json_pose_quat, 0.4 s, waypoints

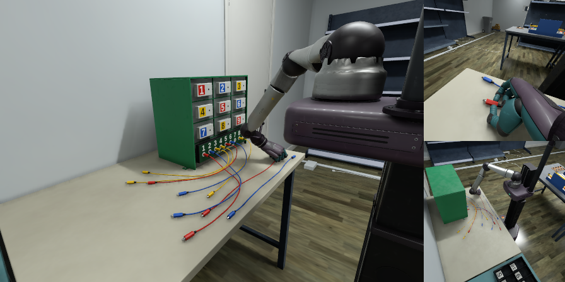R 352 -386 -3, 1 -51 -86, -100 -8 4, 1, tips 19 35 105, 18 57 107, 7 44 64, -9 41 57, -21 40 52. Base. Camera -9 576 418, 61 -73 -31, -77 -63 -3
{"arm": {"position": [0.352, -0.386, -0.003], "rotation": [0.194, 0.711, -0.650, 0.184], "gripper": 0.001, "thumb": [0.019, 0.035, 0.105], "index": [0.018, 0.057, 0.107], "middle": [0.007, 0.044, 0.064], "ring": [-0.009, 0.041, 0.057], "little": [-0.021, 0.040, 0.052]}, "base": [0.000, 0.000, 0.000]}

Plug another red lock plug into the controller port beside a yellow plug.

{"arm": {"position": [0.356, -0.389, 0.047], "gripper": 0.000, "thumb": [0.018, 0.037, 0.104], "index": [0.019, 0.054, 0.105], "middle": [0.007, 0.045, 0.063], "ring": [-0.010, 0.043, 0.056], "little": [-0.021, 0.041, 0.051]}}
